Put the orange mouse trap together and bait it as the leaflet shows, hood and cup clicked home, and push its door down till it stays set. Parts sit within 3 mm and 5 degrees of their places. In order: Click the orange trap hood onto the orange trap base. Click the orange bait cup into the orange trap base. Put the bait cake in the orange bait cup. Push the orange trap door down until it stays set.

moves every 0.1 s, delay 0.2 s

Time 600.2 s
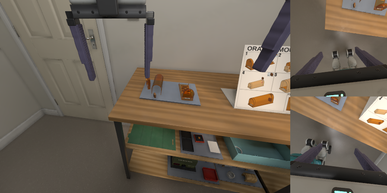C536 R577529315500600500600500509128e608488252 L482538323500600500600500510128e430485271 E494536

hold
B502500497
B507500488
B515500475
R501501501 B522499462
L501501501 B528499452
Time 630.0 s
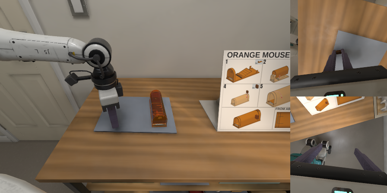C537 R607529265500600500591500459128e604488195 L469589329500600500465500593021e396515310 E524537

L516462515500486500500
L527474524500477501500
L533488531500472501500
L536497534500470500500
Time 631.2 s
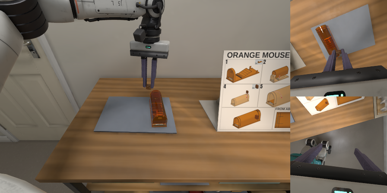C537 R607529265500600500591500459128e604488195 L506570362499600498401500513021e448505319 E524537

L505511507501494500500e507506501
Le502503501
L500500501501500500500
hold
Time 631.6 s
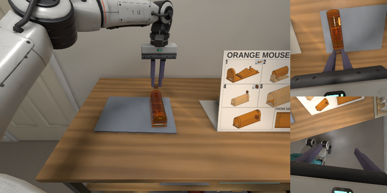C537 R607529265500600500591500459128e604488195 L511575367500600499400500497021e453508320 E524537

hold
hold
L500507499
L500513499
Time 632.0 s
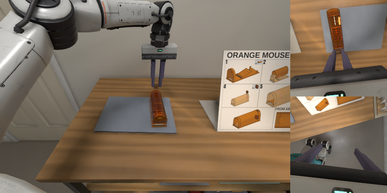C537 R607529265500600500591500459128e604488195 L511575367500600500400500497021e453508320 E524537

L499514499
L499511500
L500508500
L500505500
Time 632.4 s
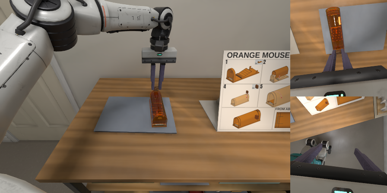C537 R607529265500600500591500459128e604488195 L511580367500600500400500497021e452510321 E524537

L500503500
hold
hold
hold
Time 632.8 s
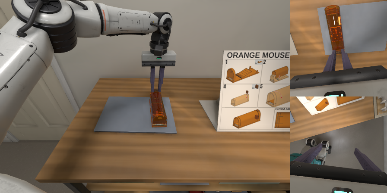C537 R607529265500600500591500459128e604488195 L511582367500600500400500497021e451510321 E524537

L500499500500500500509
hold
hold
hold
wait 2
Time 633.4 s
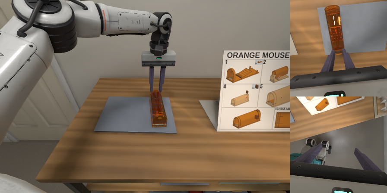C537 R607529265500600500591500459128e604488195 L511582367500600500400500497030e451510321 E524537

L501483497502505500540
L501469493505511500540
L500474487509519501540
L500488482512526503540
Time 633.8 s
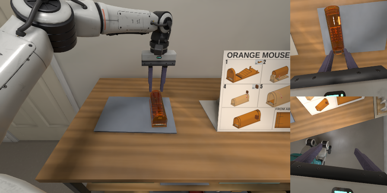C537 R607529265500600500591500459128e604488195 L511575366500600503400500505070e450506320 E524537

L500496480513529505538
L500498480513529506500
L501498480512528507500e489483488
L501498480512528509500
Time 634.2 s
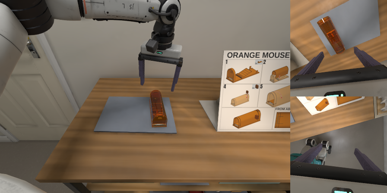C537 R607529265500600500591500459128e604488195 L511571358499598521409491540128e442498315 E524537

L500499479512528511500
L500499479512527511500
L501498479513526513500
L501498479513526514500
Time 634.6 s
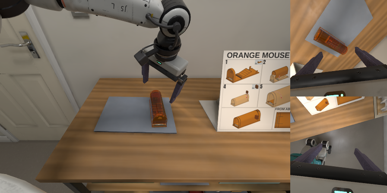C537 R607529265500600500591500459128e604488195 L511571349498592540436469570128e440492310 E524537

L501498480512525516500
L501497481511523516500
L501497483510519514500e513488486
L500498487507514512500e511490487
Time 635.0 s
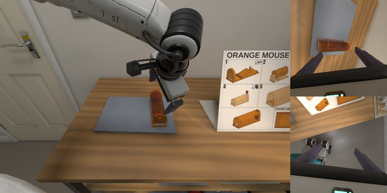C537 R607529265500600500591500459128e604488195 L512570339498580560481441579128e444486305 E524537

L499500493504507507500
L500501498501502502500
hold
hold
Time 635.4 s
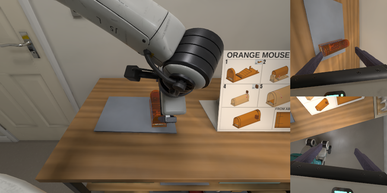C537 R607529265500600500591500459128e604488195 L512569336498575566498434575128e447484301 E524537

L499507506
L499513512
L500513512
L500509508
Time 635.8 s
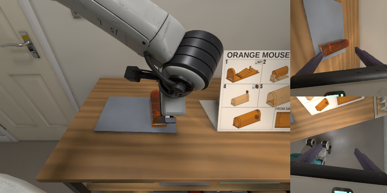C537 R607529265500600500591500459128e604488195 L512571337498575566498434575128e447485303 E524537

L500506505
L500505504
L500505504
L500504504
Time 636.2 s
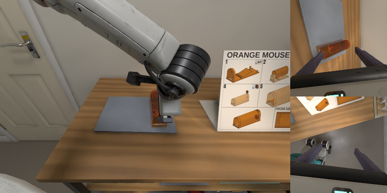C537 R607529265500600500591500459128e604488195 L512575341498575566498434575128e448487305 E524537

L500503503
L500503503
L500503503
L500503502
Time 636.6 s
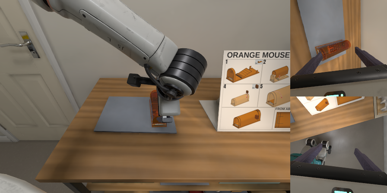C537 R607529265500600500591500459128e604488195 L512576342498575566498434575128e448488306 E524537

L500503502
L499503503
L499502503
L500502502
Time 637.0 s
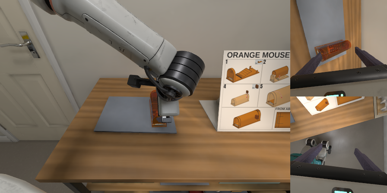C537 R607529265500600500591500459128e604488195 L512578344498576566498434576128e449489306 E524537

L500503502
L500503503
L500503503
L500504503
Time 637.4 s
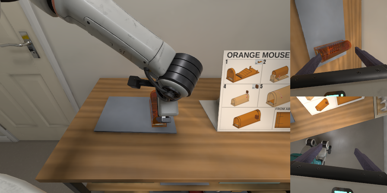C537 R607529265500600500591500459128e604488195 L512579344498576566498434575128e449489307 E524537

L500505504
L500505504
L500504504
L500504504
